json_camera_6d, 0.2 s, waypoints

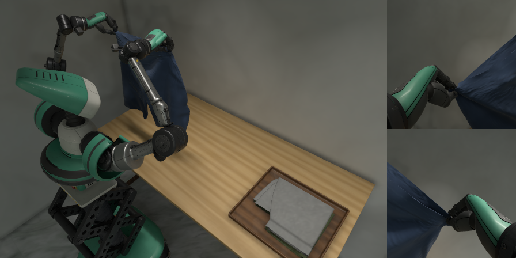R -114 -330 1113, 45 17 88, 29 -96 4, 0, tips 15 41 125, 22 52 126, 3 48 124, -12 47 122, -28 49 109. L -366 -464 1292, 59 29 75, -59 79 15, 0, tips 15 -35 123, 21 -48 125, 6 -48 126, -12 -47 122, -28 -48 109. Base. Camera 1930, -5 -74 -67
{"right": {"position": [-0.114, -0.330, 1.113], "rotation": [-0.844, -0.238, 0.481, 0.290, -0.956, 0.037], "gripper": 0.000, "thumb": [0.015, 0.041, 0.125], "index": [0.022, 0.052, 0.126], "middle": [0.003, 0.048, 0.124], "ring": [-0.012, 0.047, 0.122], "little": [-0.028, 0.049, 0.109]}, "left": {"position": [-0.366, -0.464, 1.292], "rotation": [0.555, 0.534, -0.638, -0.587, 0.795, 0.154], "gripper": 0.000, "thumb": [0.015, -0.035, 0.123], "index": [0.021, -0.048, 0.125], "middle": [0.006, -0.048, 0.126], "ring": [-0.012, -0.047, 0.122], "little": [-0.028, -0.048, 0.109]}, "base": [0.000, 0.000, 0.000]}

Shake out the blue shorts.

{"right": {"position": [-0.111, -0.355, 1.096], "rotation": [-0.841, -0.255, 0.477, 0.262, -0.964, -0.052], "gripper": 0.000, "thumb": [0.020, 0.078, 0.105], "index": [0.019, 0.029, 0.115], "middle": [0.005, 0.040, 0.119], "ring": [-0.012, 0.047, 0.122], "little": [-0.028, 0.050, 0.109]}, "left": {"position": [-0.365, -0.491, 1.276], "rotation": [0.555, 0.533, -0.639, -0.529, 0.819, 0.224], "gripper": 0.000, "thumb": [0.020, -0.068, 0.107], "index": [0.018, -0.028, 0.114], "middle": [0.005, -0.037, 0.120], "ring": [-0.012, -0.047, 0.122], "little": [-0.027, -0.049, 0.109]}, "base": [0.000, 0.000, 0.000]}
